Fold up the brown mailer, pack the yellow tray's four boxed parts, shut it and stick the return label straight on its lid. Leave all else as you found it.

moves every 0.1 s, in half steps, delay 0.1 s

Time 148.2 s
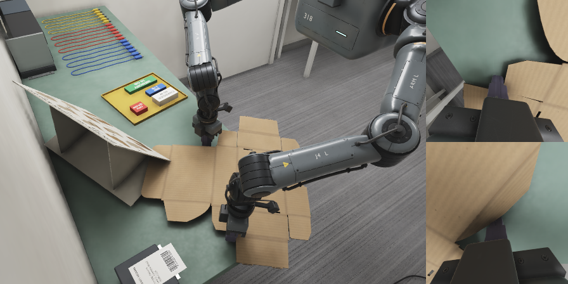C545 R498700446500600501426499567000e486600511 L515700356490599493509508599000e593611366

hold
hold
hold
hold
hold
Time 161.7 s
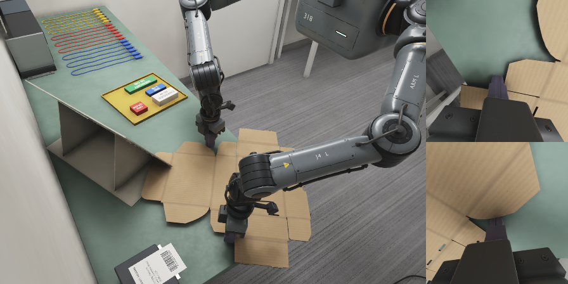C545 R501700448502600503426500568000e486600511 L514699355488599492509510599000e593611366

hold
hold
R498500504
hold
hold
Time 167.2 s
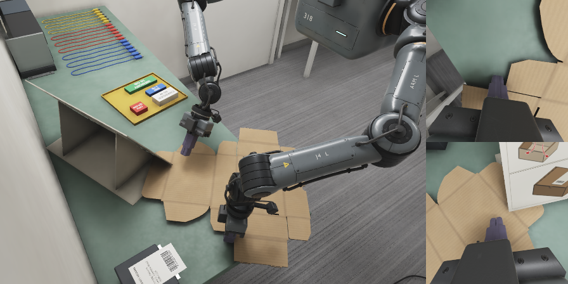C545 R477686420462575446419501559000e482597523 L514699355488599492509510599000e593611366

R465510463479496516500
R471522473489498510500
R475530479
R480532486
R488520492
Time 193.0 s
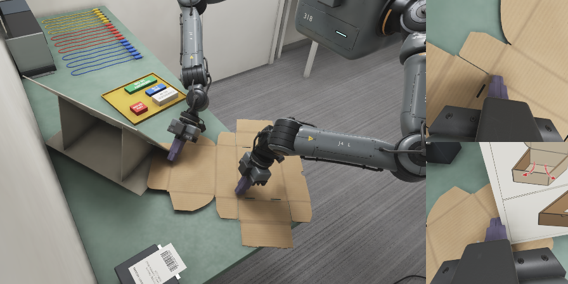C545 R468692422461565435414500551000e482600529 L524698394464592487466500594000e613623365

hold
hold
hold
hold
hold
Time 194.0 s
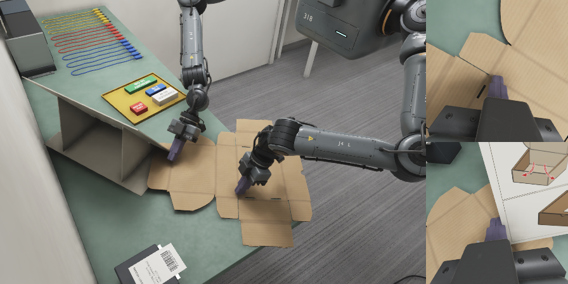C545 R468692422461565435414500551000e482600529 L524698394464592487466500594000e613623365

hold
hold
hold
hold
hold
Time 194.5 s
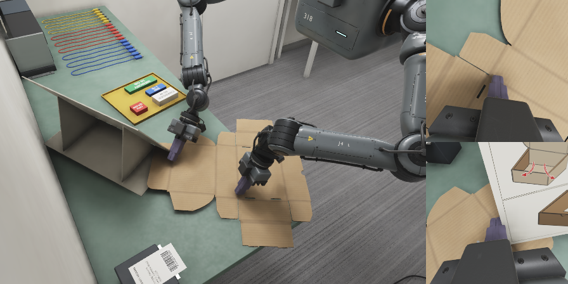C545 R468692422461565435414500551000e482600529 L524698394464592487466500594000e613623365

hold
hold
hold
hold
hold
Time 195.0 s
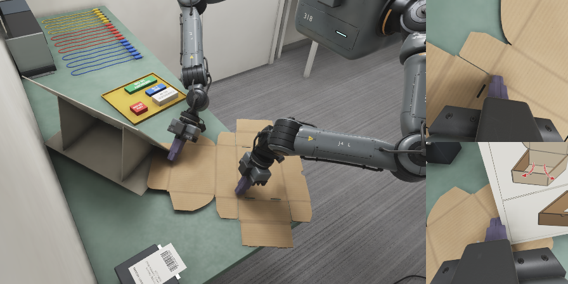C545 R468692422461565435414500551000e482600529 L524698394464592487466500594000e613623365

hold
hold
hold
hold
hold
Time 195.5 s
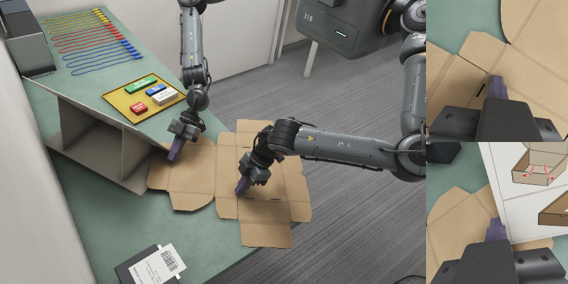C545 R468692422461565435414500551000e482600529 L524698394464592487466500594000e613623365

hold
hold
hold
hold
hold
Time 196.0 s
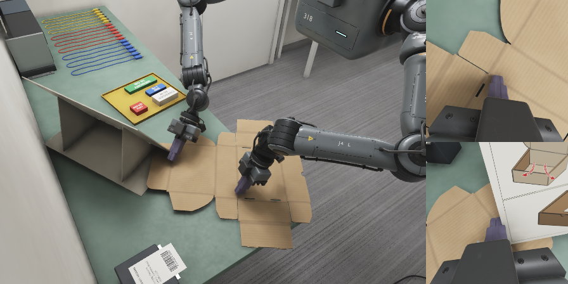C545 R468692422461565435414500551000e482600529 L524698394464592487466500594000e613623365

hold
hold
hold
hold
hold
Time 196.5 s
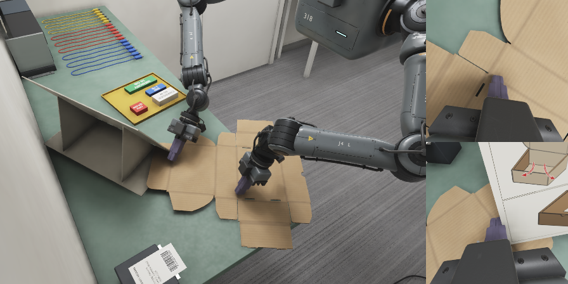C545 R468692422461565435414500551000e482600529 L524698394464592487466500594000e613623365

hold
hold
hold
hold
hold
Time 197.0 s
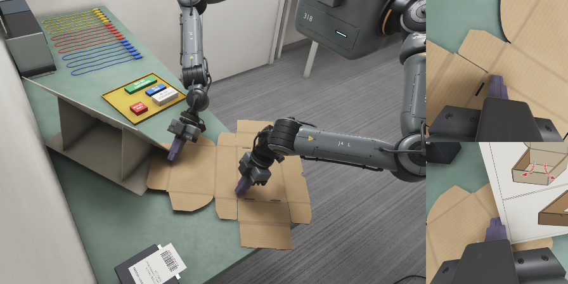C545 R468692422461565435414500551000e482600529 L524698394464592487466500594000e613623365

hold
hold
hold
hold
hold
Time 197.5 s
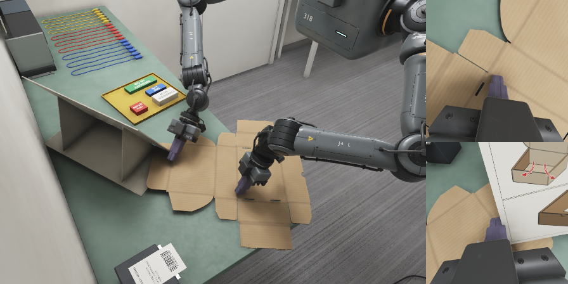C545 R468692422461565435414500551000e482600529 L524698394464592487466500594000e613623365

hold
hold
hold
hold
hold
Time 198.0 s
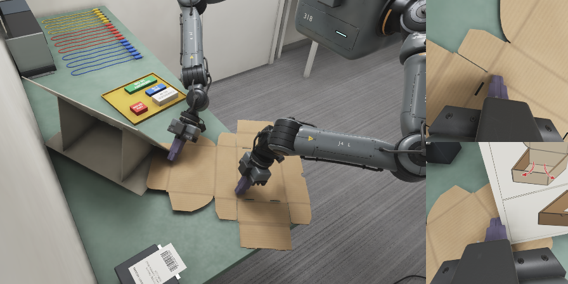C545 R468692422461565435414500551000e482600529 L524698394464592487466500594000e613623365

hold
hold
hold
hold
hold
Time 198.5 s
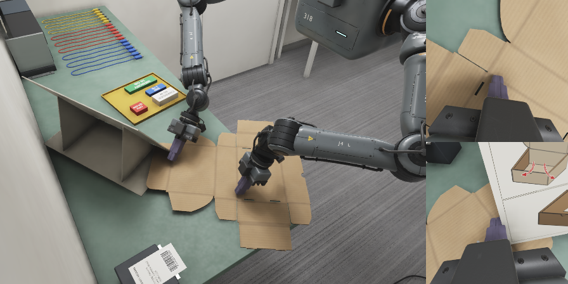C545 R468692422461565435414500551000e482600529 L524698394464592487466500594000e613623365

hold
hold
hold
hold
hold
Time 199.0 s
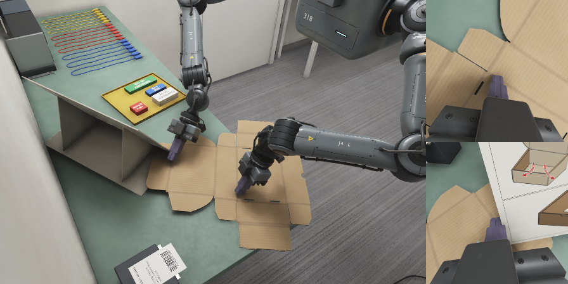C545 R468692422461565435414500551000e482600529 L524698394464592487466500594000e613623365

hold
hold
hold
hold
hold
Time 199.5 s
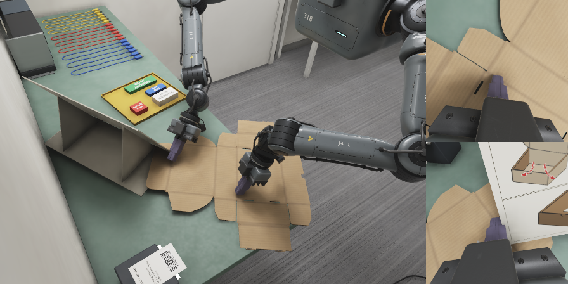C545 R468692422461565435414500551000e482600529 L524698394464592487466500594000e613623365

hold
hold
hold
R500494496500498500500 L505480498
R499488493 L509456495
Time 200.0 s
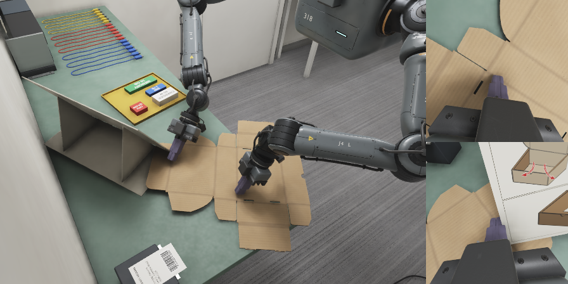C545 R468692422461565435414500551000e482600529 L524696395464592487467500594000e614623365

R501484489500496500500 L512444488
R500484491 L519444484
R488492501 L535448473
R475498510500502500500 L553452459
R474500512500504500500 L563454452
